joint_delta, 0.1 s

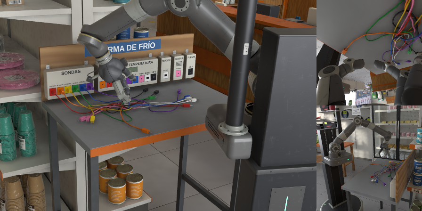R joints -75 43 -21 82 -35 96 38, 387 414 107, 7 -51 -86, 98 -12 15, 23, tips 0 -24 157, 30 124 158, 0 22 160, -30 118 163. Torso joints 728. Camera -1175 636 687, 91 -20 -36, -20 -98 4

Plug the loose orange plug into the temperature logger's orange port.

R522491493527587554598501t500500500i500501499m500500500r500503497
